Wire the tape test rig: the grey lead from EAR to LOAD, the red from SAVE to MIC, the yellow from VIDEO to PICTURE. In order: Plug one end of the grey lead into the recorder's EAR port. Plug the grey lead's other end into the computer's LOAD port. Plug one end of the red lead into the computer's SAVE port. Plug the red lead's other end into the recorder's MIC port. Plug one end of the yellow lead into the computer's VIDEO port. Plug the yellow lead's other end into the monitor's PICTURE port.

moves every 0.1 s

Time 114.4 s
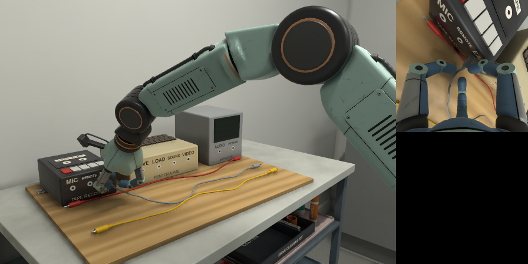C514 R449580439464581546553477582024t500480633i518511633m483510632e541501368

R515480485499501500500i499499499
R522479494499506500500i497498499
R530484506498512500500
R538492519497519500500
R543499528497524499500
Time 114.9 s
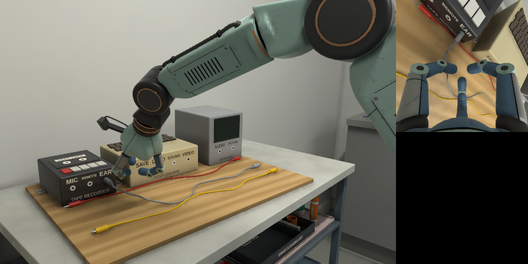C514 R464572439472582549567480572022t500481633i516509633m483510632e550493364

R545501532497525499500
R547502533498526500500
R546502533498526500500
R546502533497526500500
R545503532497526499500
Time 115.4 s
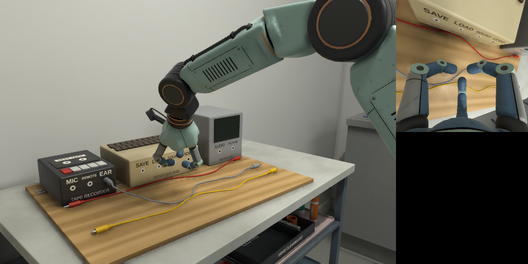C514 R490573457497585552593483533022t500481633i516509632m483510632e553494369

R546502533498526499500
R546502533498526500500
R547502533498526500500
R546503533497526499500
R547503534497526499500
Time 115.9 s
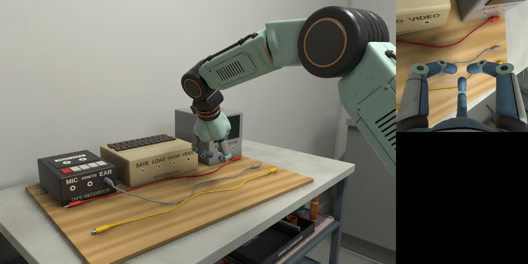C514 R516574475521588542598483485022t500481633i516509632m483510632e553501381

R544504532498524500500
R541506530499521500500
R531512525499514499500
R522518521499507499500
R514519516
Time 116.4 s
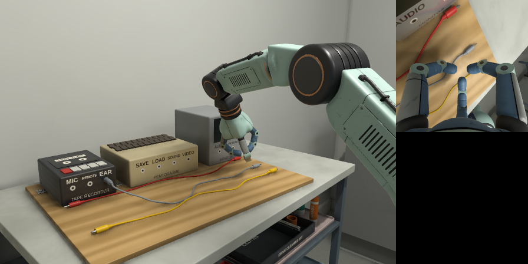C514 R536579489534589530588482455022t500481633i516509632m483510632e555513395

R509515511
R504508506
hold
hold
hold
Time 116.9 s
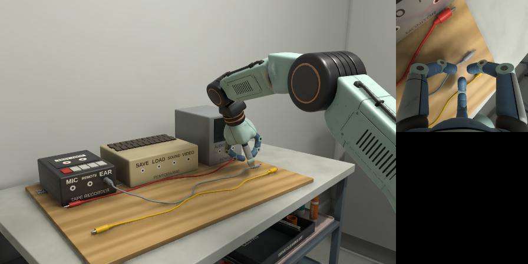C514 R538584493534589530588482455022t500481633i516509632m483510632e555516397

R506506505501502500500
R512512511500505500500
R512514512500505500500
R508513508500503500500
R505510504
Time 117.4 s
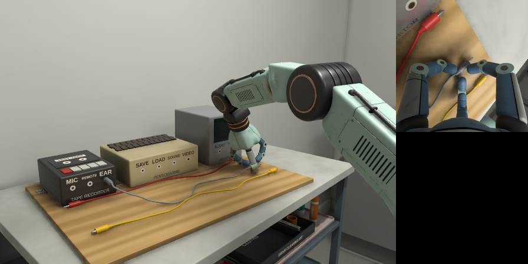C514 R543590497536589528585482450022t500481633i516509632m483510632e556521401

R502510501
R500506500
hold
Rm498499502
hold
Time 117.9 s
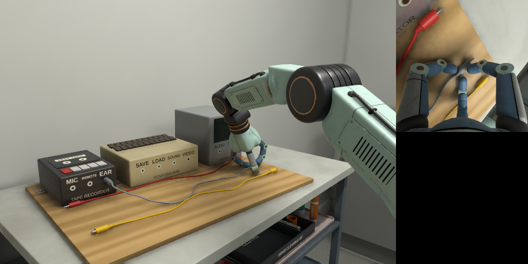C514 R543591497535589528585482450021t500481633i516509632m485510631e556522402

Rt500505500i496498500m501497502
Rm502497501
Rt500505500i496498500m503497501
Rt500504500i496498500m503497500
Rt500499500i496498501m504497500
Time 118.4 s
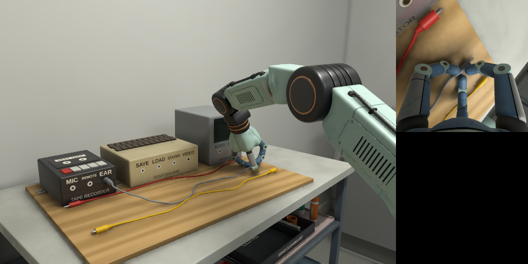C514 R543591497536589528585482450013t500486633i513507632m488508633e556521402

Rm504497500
Ri497498501m504497500
Ri497498501m504497500
Rm500499500
Rt500502499i500501501m502499498
Rt500504498i498500500m504497496
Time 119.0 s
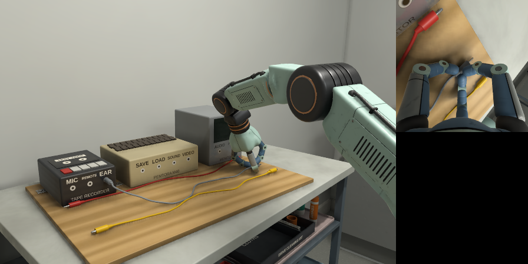C514 R543590497536589528585482450009t500485633i510504630m491505633e556521402

Rt500506496i496499498m507496494
R500503501i495498498m507495494
R500496501i496499500
R500488501
R500483500t500504498m505496496
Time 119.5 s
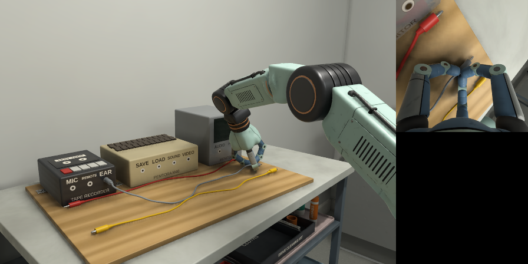C514 R543589497536589528585482450003t500488631i506503629m493505632e556521402

R500484499t500502499i500501501m505497497
R500491500
R500497500t500502499i499501501m505496497
hold
R500500500
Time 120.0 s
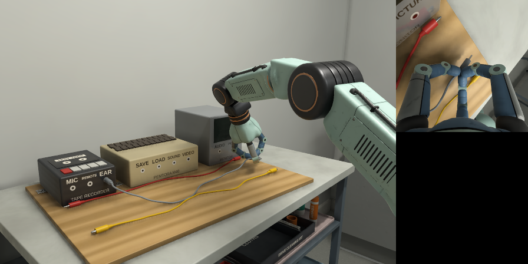C514 R543584497536589528585482450003t500488631i507503630m493505633e556520401

R500499499
R499491495
R497482490
R492475483501496500500
R486473478501490500500
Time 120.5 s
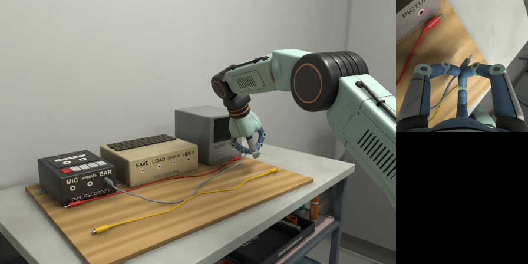C514 R542577493535589530586482452003t500488631i507503630m493505633e557514397

R479482477502483501500
R474495479503478501500t500504499i498500500m505496496
R472500479503475501500t500504498i497499499m506495495
R472501480503474501500t500505498i496499498m507495495
R472501480503474501500t500505497m508494494
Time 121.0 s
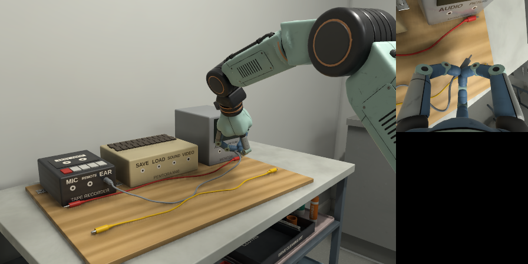C514 R528573482518587546598485489002t500489632i506503630m493505633e559498381

R472500480502474501500i496499498
R473500481502474501500
R473501481503474502500
R473501481503475502500
R474500481503475501500
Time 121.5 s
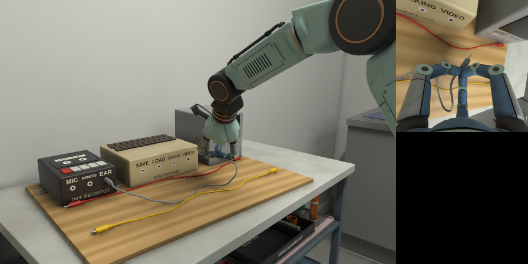C514 R512573471492584553592486537002t500489632i506503630m493506633e562491371

R473501481503474501500
R473501482503475501500
R474502483502477501500
R475503486502480501500
R476506490501485501500
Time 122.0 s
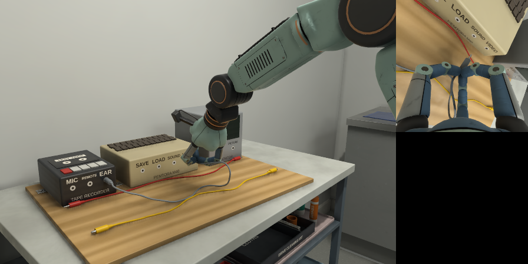C514 R497574462467581549567484572002t500489632i506503630m493506633e563489367

R477509494500491500500i497499498m507494494
R477512496500496500500t500504498i498500499m506495495
R479513498
R481511499
R485509500
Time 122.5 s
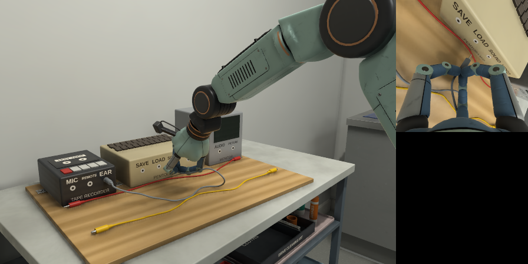C514 R485580460464581546561484577002t500489632i507503630m494506633e558493371

R492505500
hold
hold
R500500500
hold
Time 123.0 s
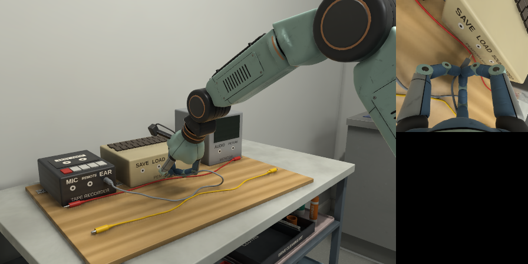C514 R482581460464581546562484577002t500489632i507503630m494506633e556494372

R498499502
R496498505
R494497507
R493497508
R494499507
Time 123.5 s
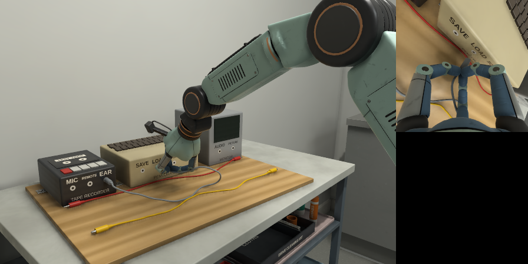C514 R480580463464581546562484577002t500489632i507503630m494506633e555496374

R497502505
R500503504
R500504504
R499503503
R498501503
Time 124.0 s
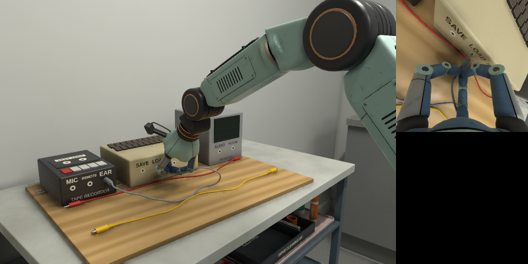C514 R479582464464581546561484577002t500489632i506503630m493506633e554497375

R497500504i496499498m507494494
R496499505t500505498i496498498m508493494
Rt500505497
R496500504i496499498m509493493
hold
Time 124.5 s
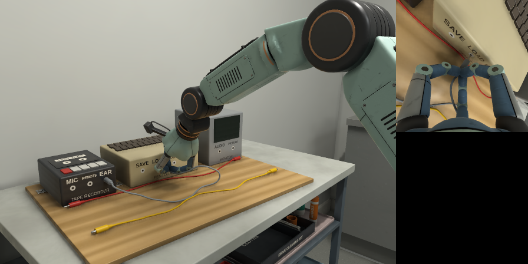C514 R479581465464581546561484577002t500489631i505502630m492506634e553498376

R497501503t500505498
hold
R498501501
R501500498
R503499496
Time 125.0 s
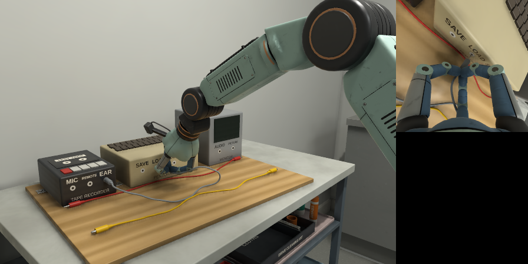C514 R479581464463581546561484577001t500489632i506502630m493506634e554497375

R503497494
R502497494t500504498i498500499m507494494
hold
hold
hold
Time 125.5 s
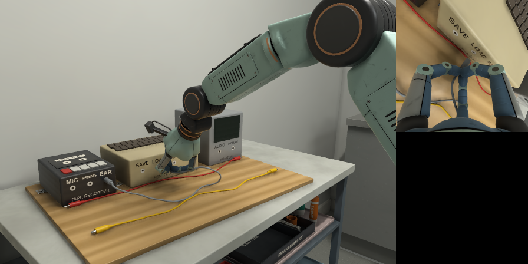C514 R480580462463581546562484577002t500489632i506502630m494506634e555496374

R498498501t500502499i499501500m505495496
R496498503
R497500504
R499503503
R500504503
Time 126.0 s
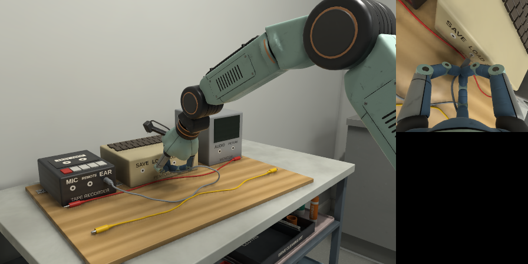C514 R479581464464581546562484577002t500489633i506502631m494506634e554497375

R500503503
R499501503
R498500503t500503498i498500499m505494495
R497500503t500504498i497500499m506494495
R497500502i496499498m507493494
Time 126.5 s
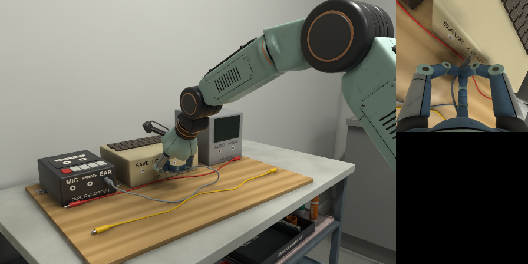C514 R478581465464581546561484577002t500489632i506502631m494506634e553498376

Rt500505497m508493493
R499500501i495499497
Rt500506496m509492492
hold
hold
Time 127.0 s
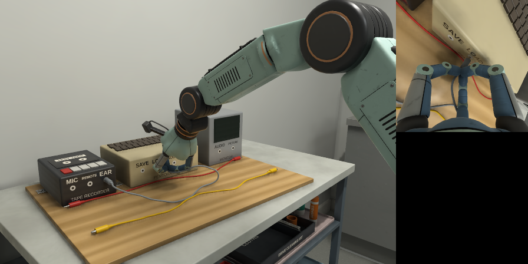C514 R478581465464581546561484577001t500489632i506502630m494506634e553498376

R497501502
R496501504
R495501505
R495501505
R495501506
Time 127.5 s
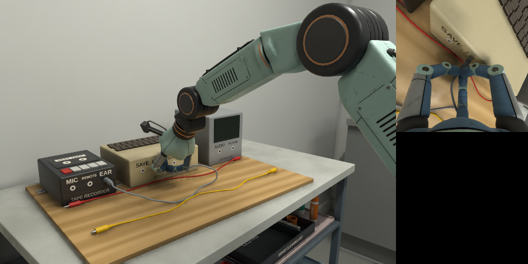C514 R477581467464581546561484577001t500489632i505502630m493506634e552499377

R495501506
R495501505
R495501506
hold
R496501505
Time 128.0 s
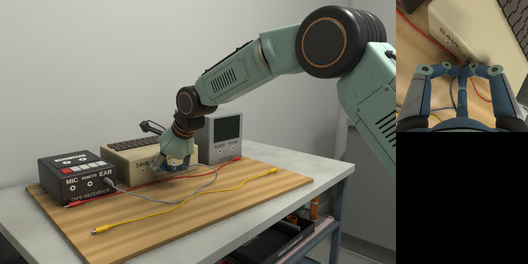C514 R476581467464581546561484577002t500489632i505502630m491506635e551500378

R498501502
R500501500
R501501498
R503501496
Rt500504498i497499499m509493493
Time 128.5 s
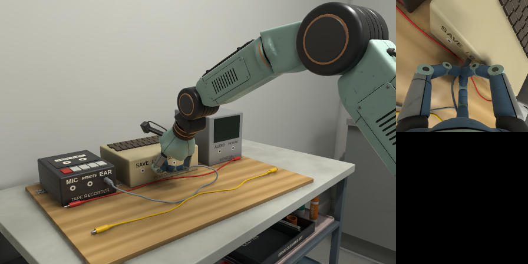C514 R477581466463581546562484577001t500490632i506502630m494507634e552499377

Ri497499499m507493494
Rt500504498i496499498m508492493
Rt500505497i495498497m508492492
hold
R500500500t500500498i500502499m502496494
R499500501t500490501i510507501m491502497
Rt500483501i517511502m483507498
Rt500484502i517511502m482508500
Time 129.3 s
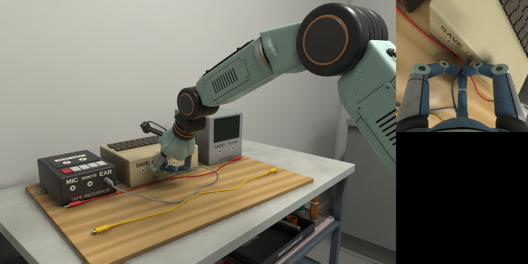C514 R477581466464581546562484577016t500481633i512507630m487508632e552499377

Ri514508502m484508500
R500499500i514508503m489505500
R504497495t500499499i514507504m497502500
R510494489i514507504m501500501
R513487484i508504503m503498501
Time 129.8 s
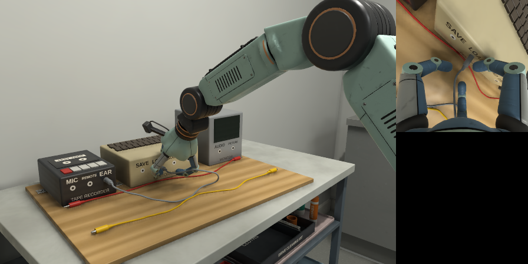C514 R479580463463581546562484577045t500472633i528516633m473516632e554496374

R513480484i499499500
R511479487i495497499m502499500
R508482490
R504490495
Ri498499500
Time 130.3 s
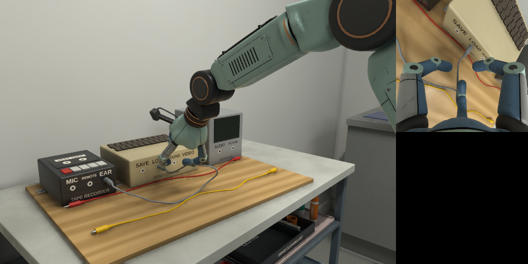C514 R484571457463581546562484577041t500472633i525514633m476514633e560490367

hold
hold
Rt500508501i493496503m507496503
Rt500509507
Rt500515501i493496503m507496503
